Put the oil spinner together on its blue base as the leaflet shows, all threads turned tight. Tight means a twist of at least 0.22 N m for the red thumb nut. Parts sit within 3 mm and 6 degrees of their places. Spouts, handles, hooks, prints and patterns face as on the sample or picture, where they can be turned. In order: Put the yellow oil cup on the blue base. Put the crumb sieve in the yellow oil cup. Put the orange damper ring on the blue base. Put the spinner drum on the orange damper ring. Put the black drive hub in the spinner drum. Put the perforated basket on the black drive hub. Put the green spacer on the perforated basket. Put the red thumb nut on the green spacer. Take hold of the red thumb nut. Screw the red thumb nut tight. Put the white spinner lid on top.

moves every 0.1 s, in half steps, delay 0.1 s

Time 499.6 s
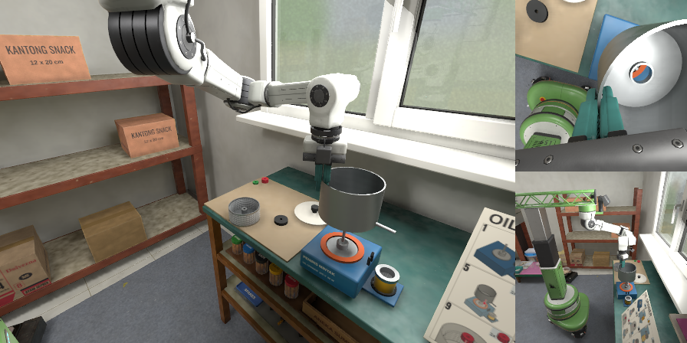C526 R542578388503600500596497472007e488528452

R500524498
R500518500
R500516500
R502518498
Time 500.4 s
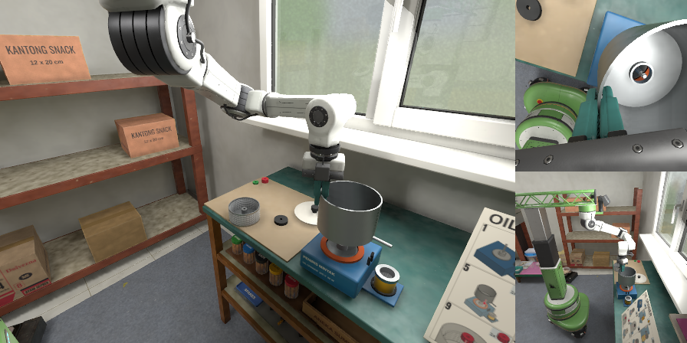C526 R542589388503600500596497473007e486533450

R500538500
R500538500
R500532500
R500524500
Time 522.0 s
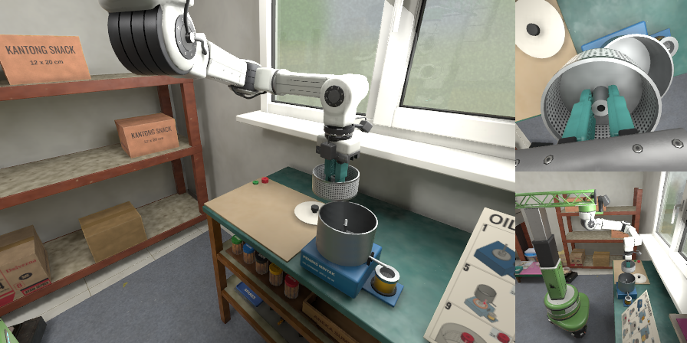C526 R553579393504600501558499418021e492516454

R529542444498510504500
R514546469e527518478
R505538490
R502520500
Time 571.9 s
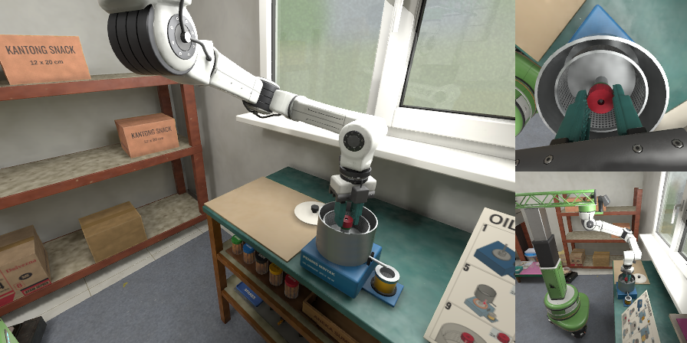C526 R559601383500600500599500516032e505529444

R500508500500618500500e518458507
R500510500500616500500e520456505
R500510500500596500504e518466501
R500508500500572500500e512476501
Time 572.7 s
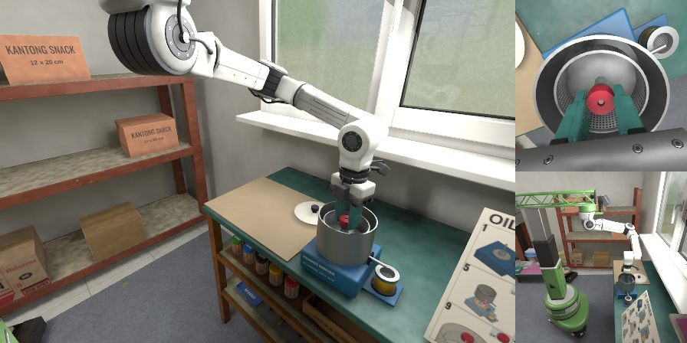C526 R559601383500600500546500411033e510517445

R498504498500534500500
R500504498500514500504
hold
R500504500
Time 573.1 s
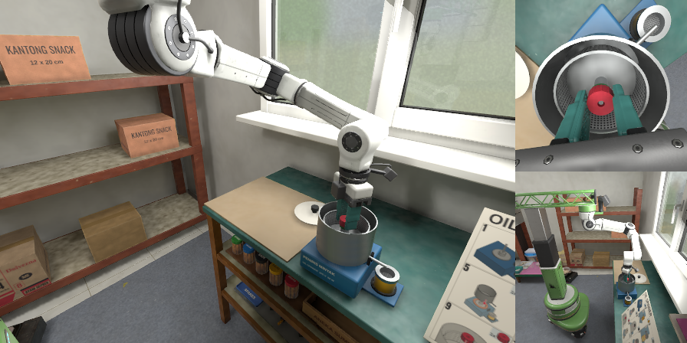C526 R559602383500600500523500403032e511516445

hold
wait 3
R500504500500520500500
R500504500500540500500
R500504498500550500500e512478497
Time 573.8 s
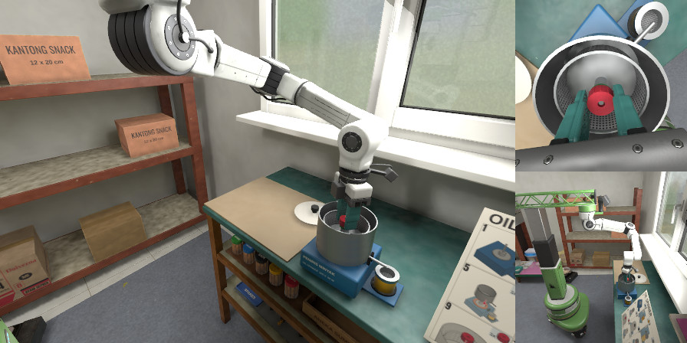C526 R559602383500600500513500401032e511515445

R498504498500546500504
R500502500500530500500
hold
hold
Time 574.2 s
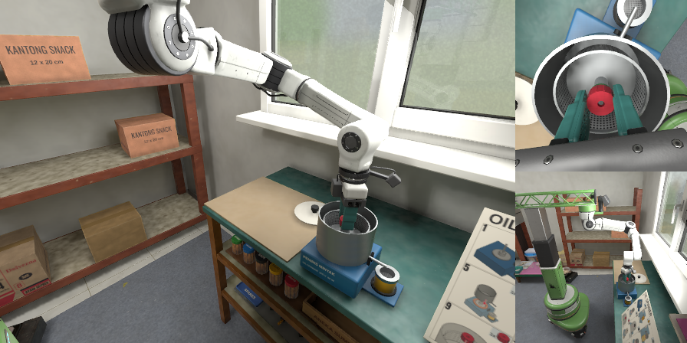C526 R559602383500600500487500401032e513512444

hold
R500502500500500500504
hold
hold
R500502500500500500511
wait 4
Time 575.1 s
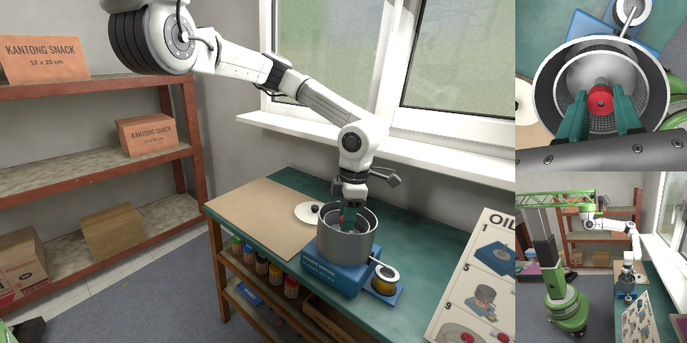C526 R559602383500600500487500401036e513512444

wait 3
R500502498500500500460
R500502498500500500460
R500502500500500500460
hold
hold
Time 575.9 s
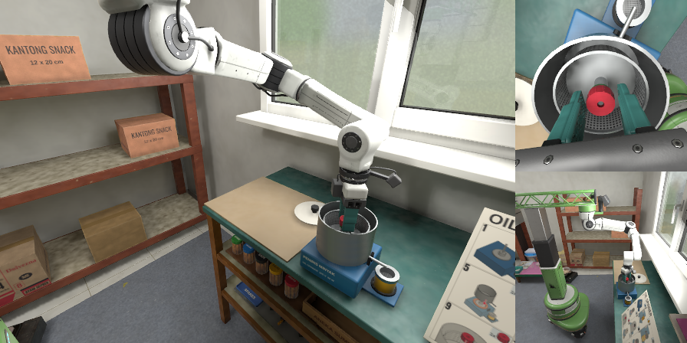C526 R559602383500600500487500401043e513512444

R500502500500500500465
hold
hold
R500502500500508500500
R500502500500520500500
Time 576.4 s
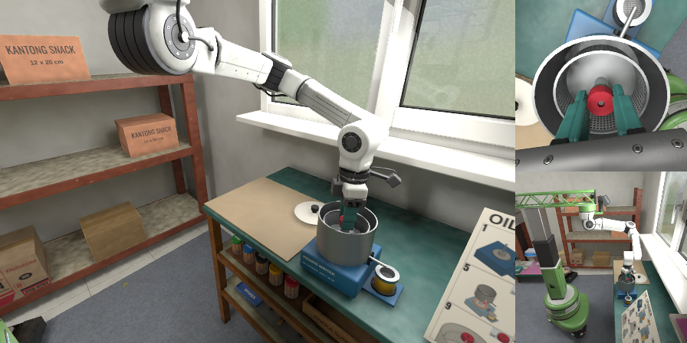C526 R559602383500600500487500401031e513512444

R500502500500530500500
R500502500500534500500
R498502500500528500500
R498502500500516500500
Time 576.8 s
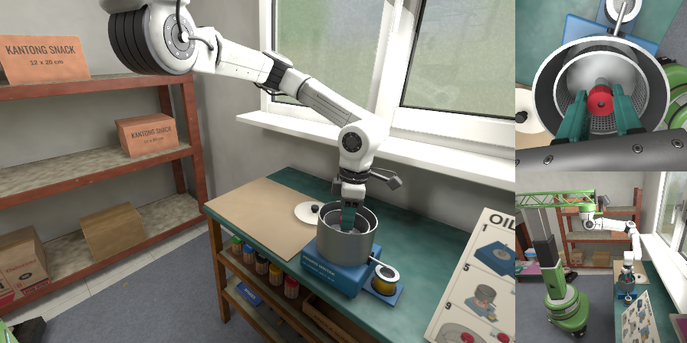C526 R559602383500600500470500404031e513511444

hold
hold
R500502500500506500512
hold
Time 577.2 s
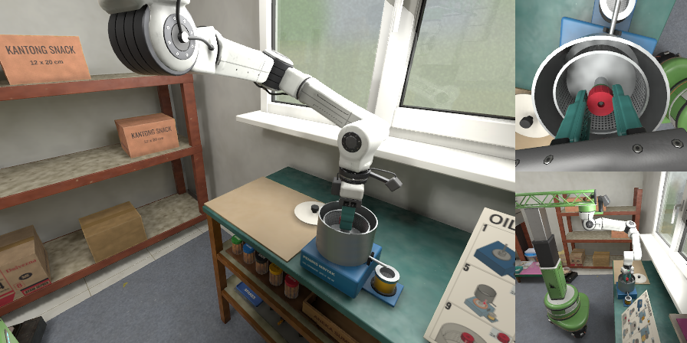C526 R559602383500600500465500406031e513511444

hold
hold
hold
R500502500500502500500
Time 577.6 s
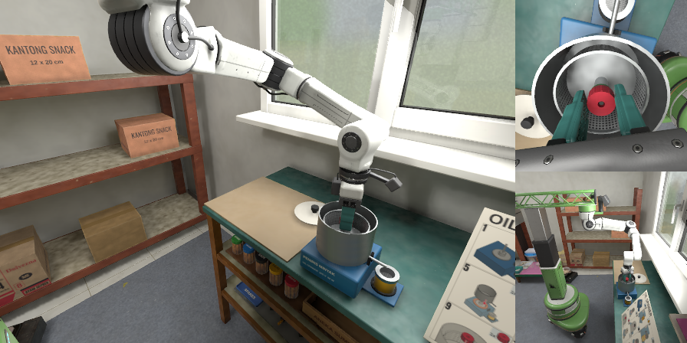C526 R559602383500600500464500407041e513511444

hold
hold
R500482498
R500460500
R500434504502496498500e497448512
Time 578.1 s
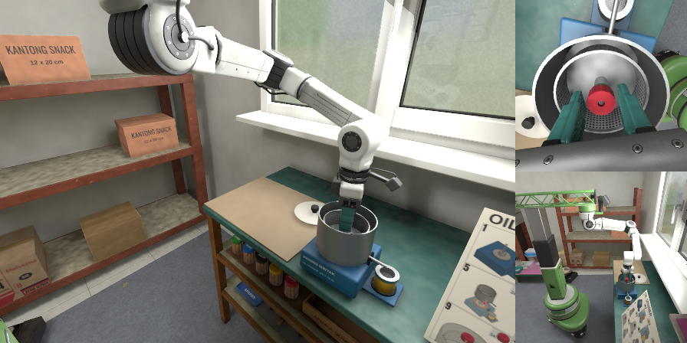C526 R559600383500600500463500407043e513510444

R499422510502492494500
R496434530501482488500
R491462553501472482500
R490484565503466482500
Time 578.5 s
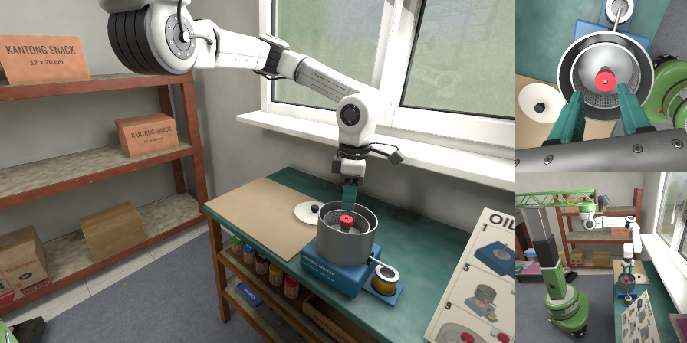C526 R558586386505600501470502405043e510500449

R492496565503466482500
R490504567503464484500
R488508571501464486500
R488514571501464486500
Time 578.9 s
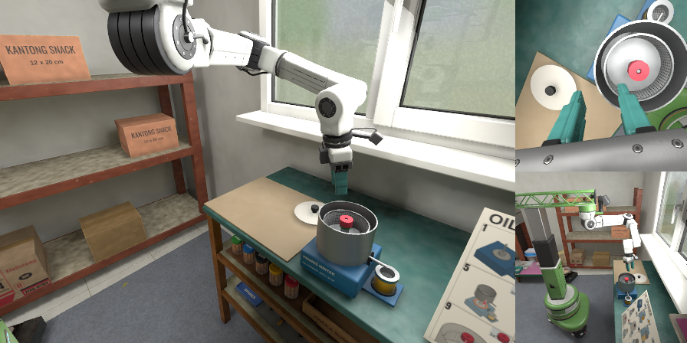C526 R556584400517598506496507400043e496498456

R488520571501464486500
R488526571503462486500e445510515
R486532571503462488500
R486540569501464486500
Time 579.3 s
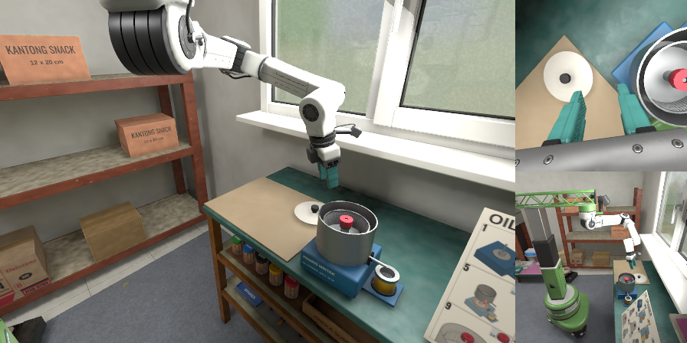C526 R554587415525596513524507403043e482501460

R486548571501464486500
R486554573503464484500
R488560571505466484500
R489572557505474484500
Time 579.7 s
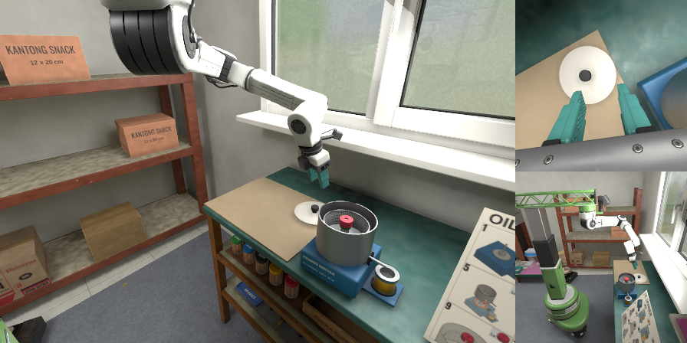C526 R551597431531593521549504413043e470509461

R494578538503482486500
R497566520501490490500
R500546508
R500524500
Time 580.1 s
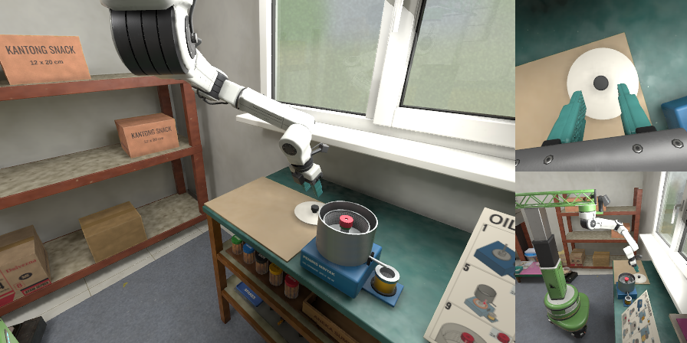C526 R549611440536589528562500421043e464521459

R500508500
hold
hold
R506514506
R515528511
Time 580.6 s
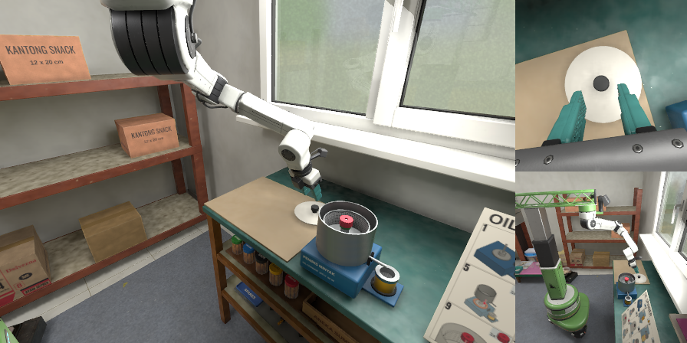C526 R549614440536589528562500421043e464523458

R521544519
R523554521
R517556515
R508550506
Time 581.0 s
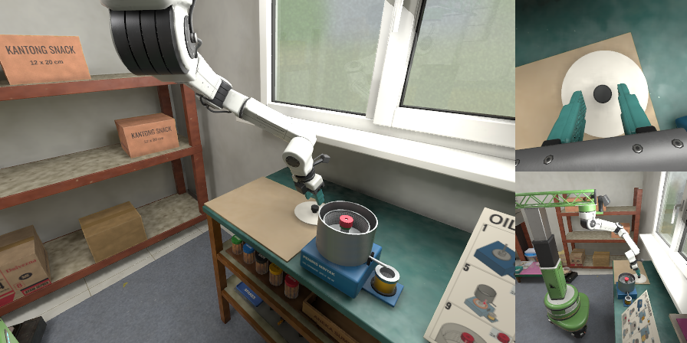C526 R553622444536589528562500421043e468527456

R500536502
R500524500
R500514500
hold
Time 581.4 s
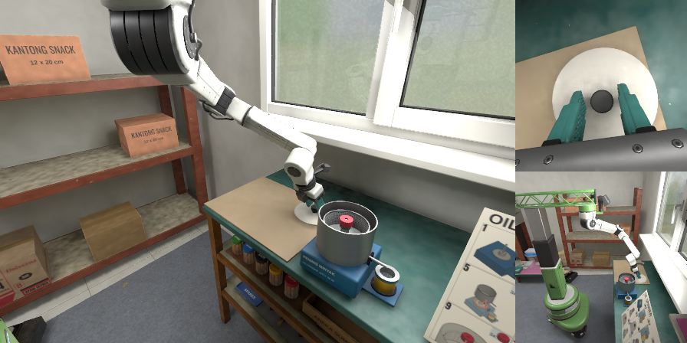C526 R554630444536589528562500421043e470531454

hold
R500500498500500500460
R500500498500500500460
R500502500500500500460
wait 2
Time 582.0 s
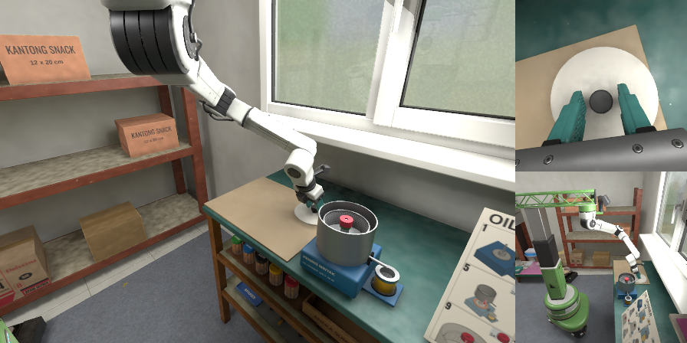C526 R554631444536589528562500421043e470532454

R500502498500500500464
hold
hold
R500498500
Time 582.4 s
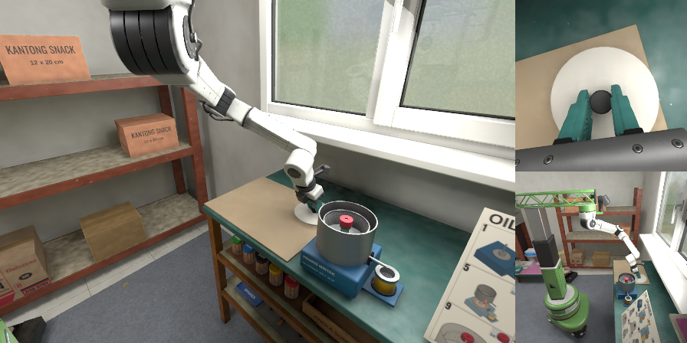C526 R554631444536589528562500421027e470532454

R500486500
R498472500
R494454494
R487444487
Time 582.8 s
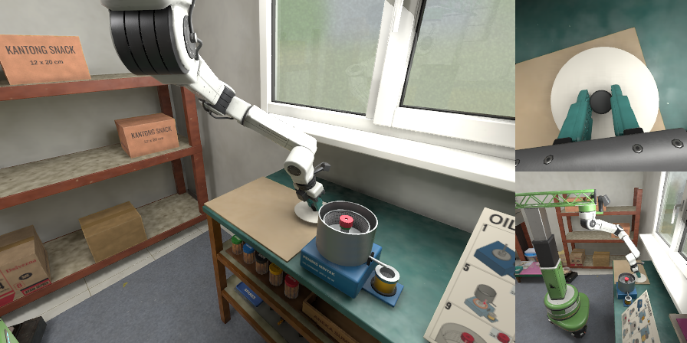C526 R554628444536589528562500421027e469530455

R477452477
R470468474
R479486481e480496503
hold
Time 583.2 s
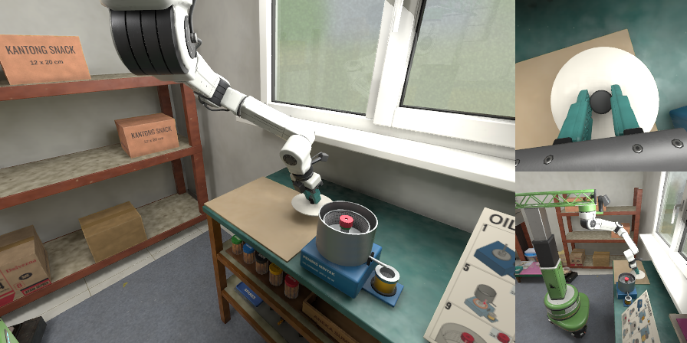C526 R550618440536589528562500421027e465525458

hold
hold
hold
Re481522491
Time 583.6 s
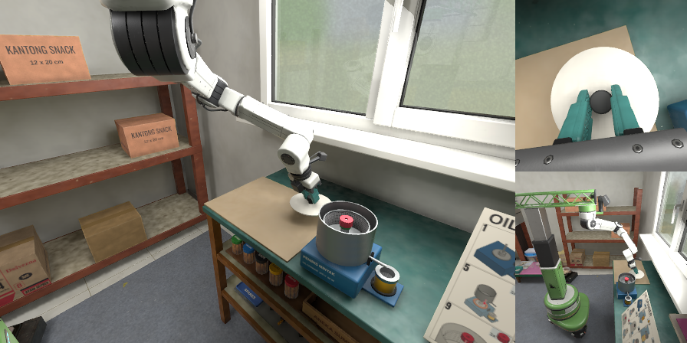C526 R549617439536589528562500421027e464525458

Re463546482
Re454560475
Re458562468
Re460560466
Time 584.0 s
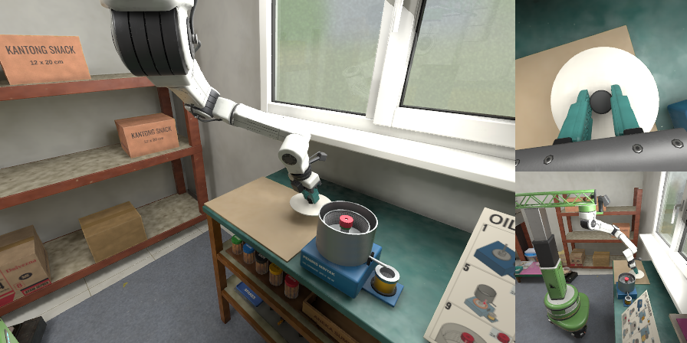C526 R549617439536589528562500421027e457533454

R500502498e466558462
Re474546467
hold
hold
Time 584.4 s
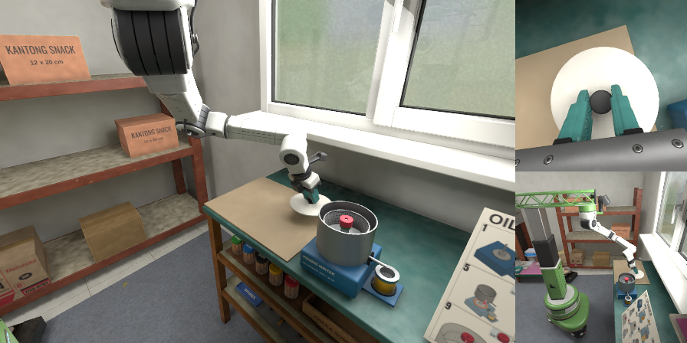C526 R549617439536589528562500421027e450545447

hold
R500484500
R500464498
R502442492500502500500
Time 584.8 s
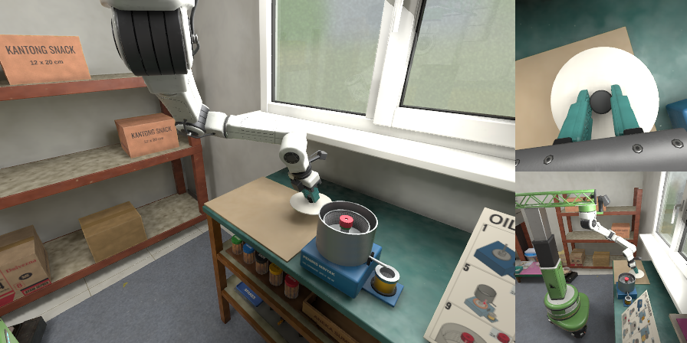C526 R549615439536589528562500421027e450545447

R507426484500506502500e507470520
R513412475500512502500
R516406465500516500500
R517408457500518500500
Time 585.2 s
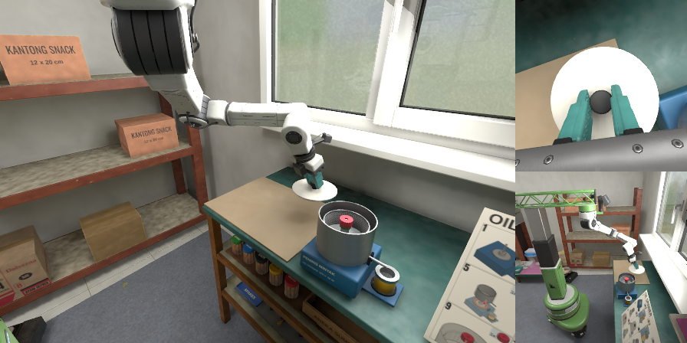C526 R550598435537589526557500418027e451539450

R521412449500520500500
R524424432500526500500
R527438418500530500500e559476511
R539460412500534500500
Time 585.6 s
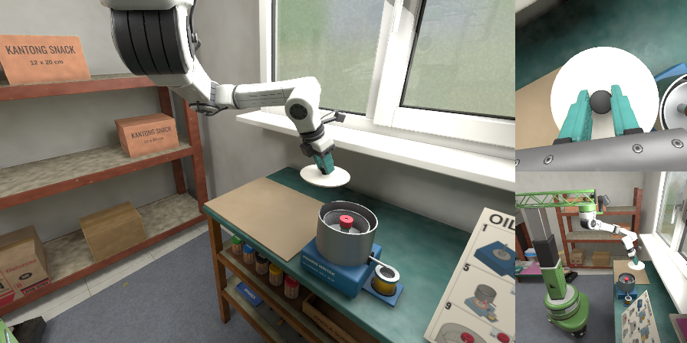C526 R555580422541589520542501409027e459530455

R547476409500536500500
R525478408500532500500
R495478408500526500500
R472500426500516498500
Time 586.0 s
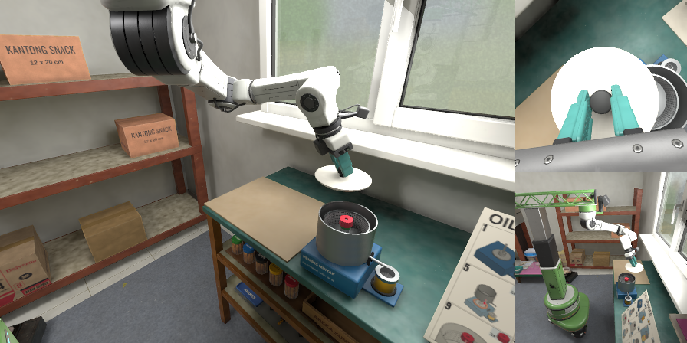C526 R561573403544589510519501402027e475527455

R465526448498508500500
R472536472498504500500
R487534489
R498522498
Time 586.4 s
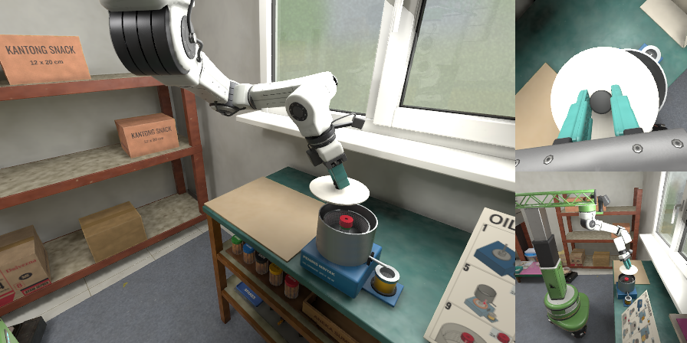C526 R556577393545589506513500401027e477530454

hold
R500502500
hold
R500502498
R507508484
R516516467
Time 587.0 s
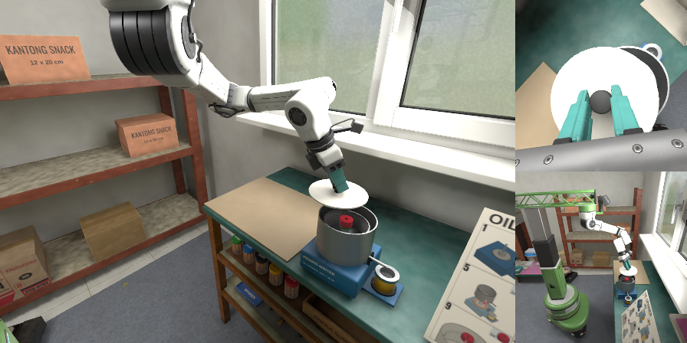C526 R556579393545589506513500401027e476531453

R521528455e546530473
R521534455
R514536467
R505536488
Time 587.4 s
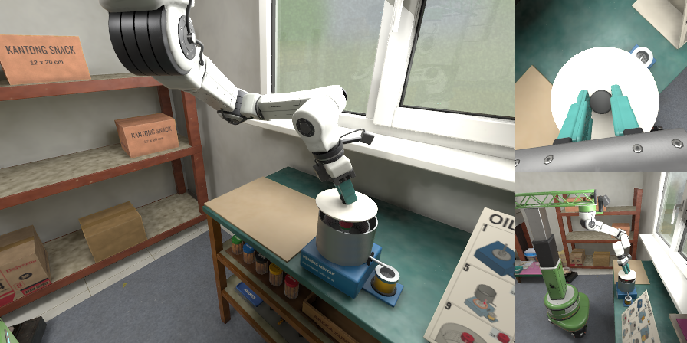C526 R560584385545589506513500401027e484537449

R500528498
R500516500
R500514500
R500514500
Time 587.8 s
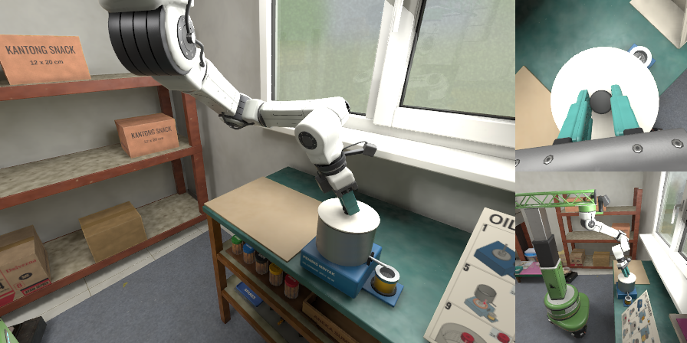C526 R560590383545589506513500401027e485539447

hold
R498504500
hold
hold
R500504500
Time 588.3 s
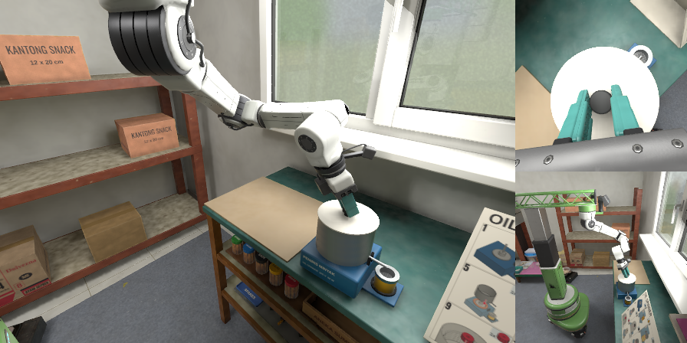C526 R560591383545589506513500401027e484540447

R500504500500500500536
hold
hold
hold
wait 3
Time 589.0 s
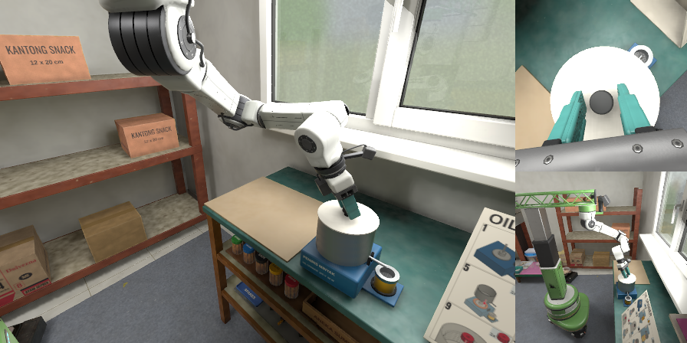C526 R560591383545589506513500401047e484540447

hold
hold
R500496500
R500484500
